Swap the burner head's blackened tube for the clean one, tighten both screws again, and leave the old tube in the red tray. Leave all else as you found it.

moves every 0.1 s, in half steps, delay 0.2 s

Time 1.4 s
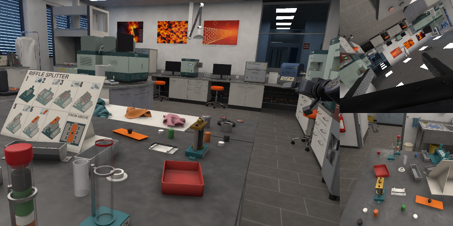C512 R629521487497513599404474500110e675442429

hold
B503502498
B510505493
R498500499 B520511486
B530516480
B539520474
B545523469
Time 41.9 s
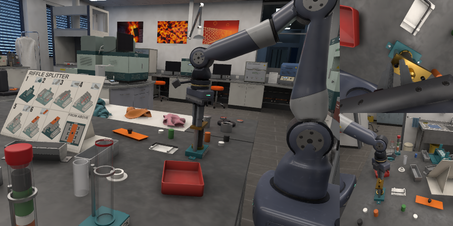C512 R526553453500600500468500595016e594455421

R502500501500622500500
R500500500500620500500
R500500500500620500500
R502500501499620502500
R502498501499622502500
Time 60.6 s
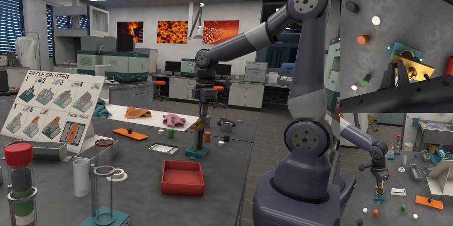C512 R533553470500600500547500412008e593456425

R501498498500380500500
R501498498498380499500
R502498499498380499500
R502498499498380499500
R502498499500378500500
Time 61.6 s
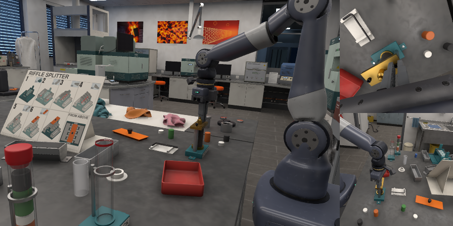C512 R533553470499600500549500587008e593456424

R502498499498378499500
R502498501498378499500
R502498501500380500500
R502498501502380501500
R502498501502378501500
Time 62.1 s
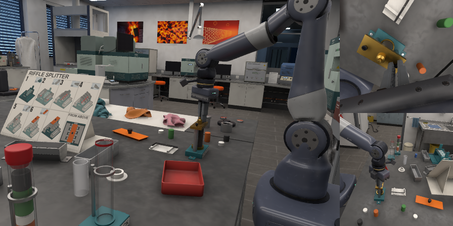C512 R533553470500600499443500582008e593456425

R502498501501378498500
R502498501501380498500
R502498501500380500500
R502498501500396500510
R502500501500478500500
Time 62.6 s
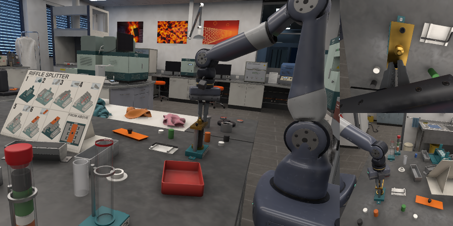C512 R533553470500600500401500484008e593456425

R500500500500568500503
R500500500499612502500
R500498500499620502500
R502498501500620500500
R502500501500620500500
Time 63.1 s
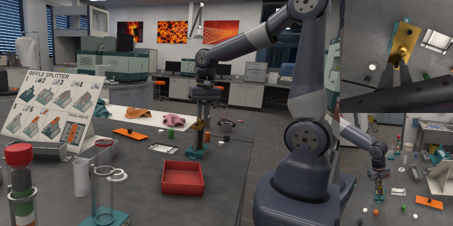C512 R533553470500600500401500488016e593456425

R500500500500620500500
R500500500500620500500
R500500500500620500500
R502500501500620500500
R502500501500620500500
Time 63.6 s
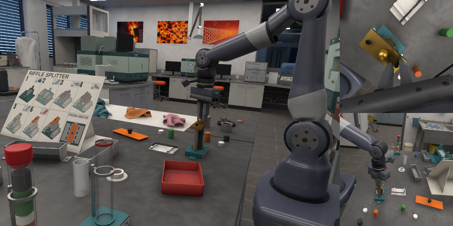C512 R533553470500600500456500590016e593456425

R502500501500620500500
R500498500500622500500
R500498500499622502500
R502500501499620502500
R502500501500618500500
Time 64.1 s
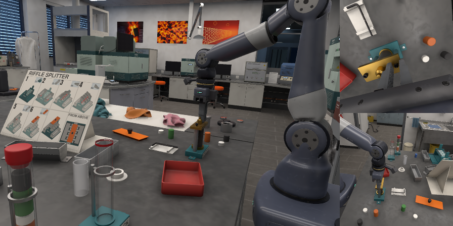C512 R533553470500600500552500585016e593456425

R500500500500620500500
R500500500500620500500
R502500501500620500500
R502498501500622500500
R500498500499620502500
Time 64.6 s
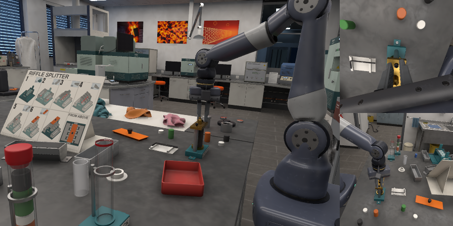C512 R533553470500600500600500490016e593456425

R500500500499602502484
R502500501500520500500
R502500501500432500500
R502498501500388500500
R502498501500380500500
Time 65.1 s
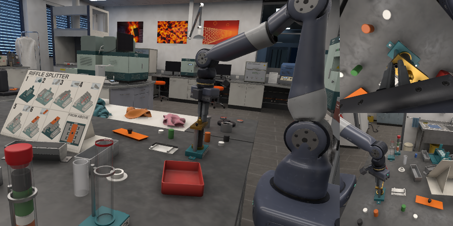C512 R533553470500600500567500426009e593456425

R502500501500380500500
R502500501500380500500
R502500501500380500500
R502500501502378501500
R502498501502378501500
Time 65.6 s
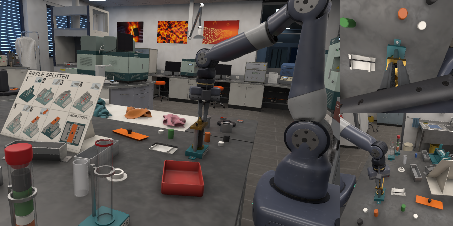C512 R533553470500600499596500527009e593456425

R502498501500380500500
R502500501501380498500
R502500501501380498500
R502500501500380500500
R502500501500380500500
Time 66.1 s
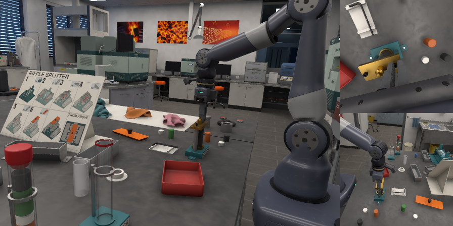C512 R533553470500600500528500596009e593456425

R502498501500378500500
R502498501501378498500
R502500501500380500500
R502500501500380500500
R502500501500380500500
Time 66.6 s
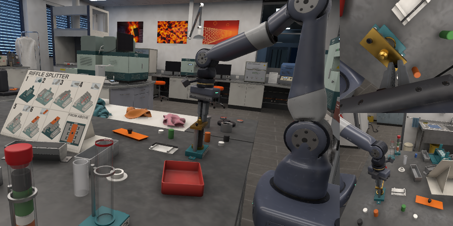C512 R533553470500600500426500567009e593456425

R502500501500378500500
R502500501500380500500
R502498501500388500500
R502500501500430500500
R502500501500474500500
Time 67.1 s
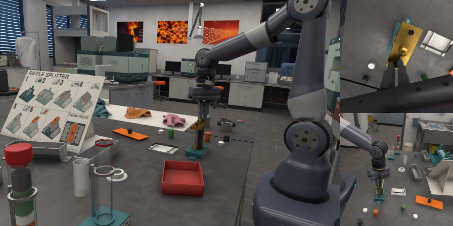C512 R533553470500600500407500462009e593456425

hold
hold
R502500501500550500510
R502500501500600500507
R502500501500620500500
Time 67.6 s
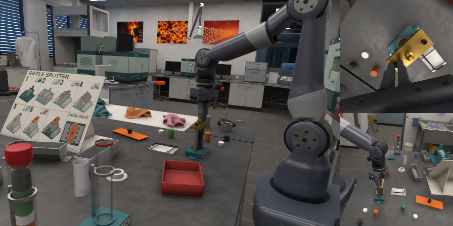C512 R533553470500600500424500436009e593456425

R500498500500618500500
R500498500500620500500
R500498500500622500500
R500500500500622500500
R500500500500618500500
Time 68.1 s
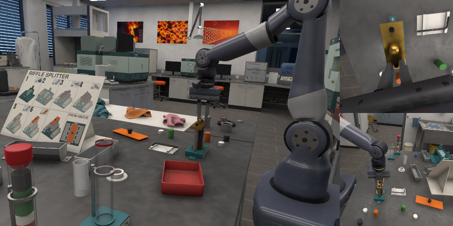C512 R533553470500600500405500532016e593456425

R502500501500620500500
R502500501500620500500
R502500501500620500500
R500500500500620500500
R500498500500620500500
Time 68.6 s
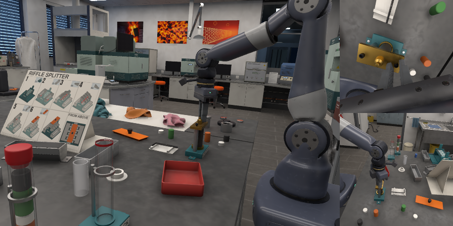C512 R533553470500600500488500599016e593456425

R500498500500620500500
R502500501500620500500
R502500501500620500500
R502500501500620500500
R500500500499620502500
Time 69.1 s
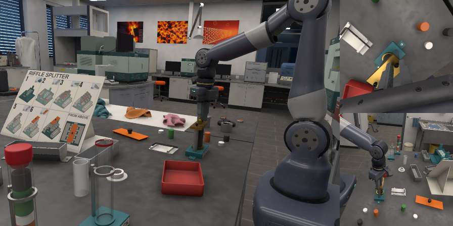C512 R533553470500600500584500554016e593456425

R500500500499622502500
R502498501500622500500
R502498501500620500500
R500500500500620500500
R501500498500620500500
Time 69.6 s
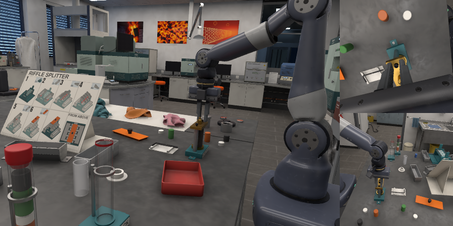C512 R533553470500600500585500448016e593456425

R500500500500604500484
R502498501500522500500
R502500501500432500500
R502498501500388500500
R502500501500380500500
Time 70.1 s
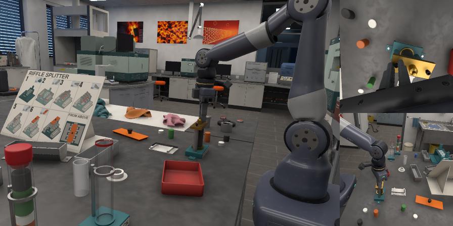C512 R533553470500600500520500402009e593456425

R502498501500380500500
R502498501500378500500
R502498501500380500500
R502498501500380500500
R502498501500380500500
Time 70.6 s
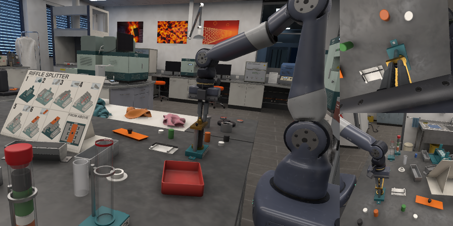C512 R533553470500600500599500483009e593456425

R502500501500378500500
R502500501500380500500
R502498501500380500500
R502498501500380500500
R502498501500378500500
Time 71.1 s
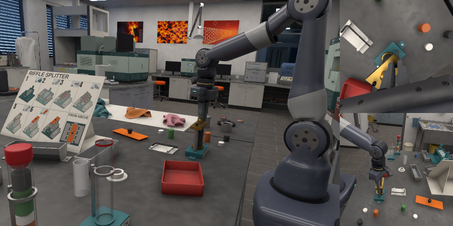C512 R533553470500600500559500581009e593456425

R502500501500378500500
R502500501500380500500
R502500501502380501500
R502500501502380501500
R502498501501380498500
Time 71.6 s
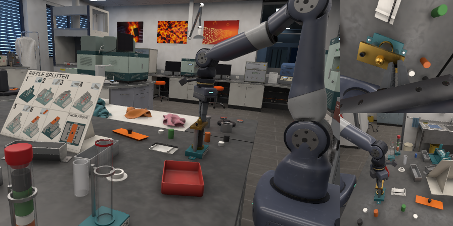C512 R533553470500600499452500588009e593456425

R502498501501380498500
R502500501500378500500
R502500501500378500500
R502500501500380500500
R502500501500396500510
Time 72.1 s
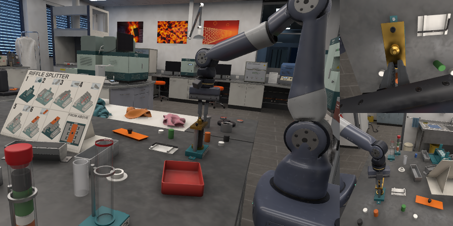C512 R533553470500600500400500506009e593456425

R502500501500480500500
R500498500500568500504
R500498500500612500500
R500500500500620500500
R502500501500620500500
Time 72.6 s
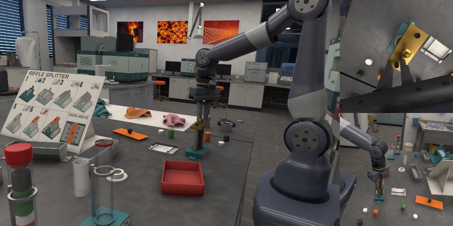C512 R533553470500600500406500467016e593456425

R502500501500620500500
R500498500500620500500
R500500500500620500500
R500500500500622500500
R502500501500620500500
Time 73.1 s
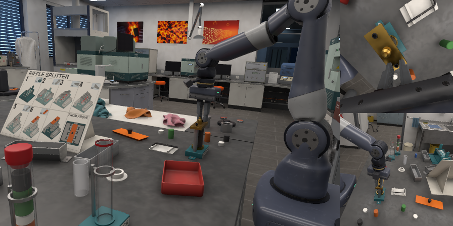C512 R533553470500600500437500577016e593456425

R502498501500620500500
R502498501500620500500
R500500500500620500500
R500500500500620500500
R500500500500620500500
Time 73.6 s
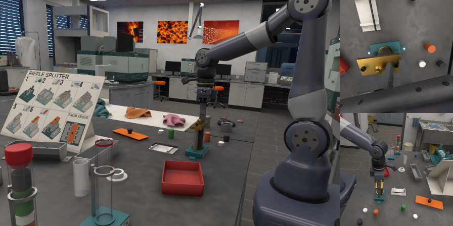C512 R533553470500600500543500590016e593456425

R502500501502620501500
R502500501502622501500
R501498498499622502500
R500498500499622502500
R502500501500620500500
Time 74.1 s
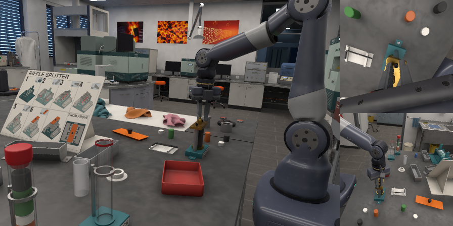C512 R533553470500600500599500512016e593456424

R502500501500620500500
R500500500500620500500
R500500500500620500500
R500500500500610500500
R502498501500570500500
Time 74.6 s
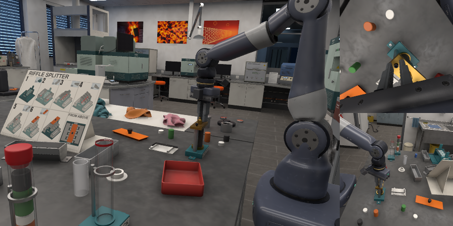C512 R533553470500600500553500415016e593456424

R502498501500526500500
hold
hold
R500500500500450500484
R500500500500400500500
